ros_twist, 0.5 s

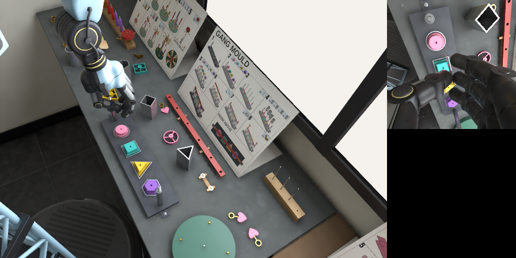R 352 -201 182, 7 -19 -98, 48 -86 20, 0, tips 0 -11 176, 30 6 177, 0 11 179, -30 7 177. Camera -172 -514 905, 57 9 -82, 23 -97 6

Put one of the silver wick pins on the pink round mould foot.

twist: {linear: {x: 0.021, y: 0.045, z: -0.042}, angular: {x: 0.00, y: 0.00, z: 0.00}}
gripper: {position: 0.000}
thumb: {thumb_x: 0.000, thumb_y: 0.000, thumb_z: 0.000}
index: {index_x: 0.000, index_y: 0.000, index_z: 0.000}
middle: {middle_x: 0.000, middle_y: 0.000, middle_z: 0.000}
ring: {ring_x: 0.000, ring_y: 0.000, ring_z: 0.000}
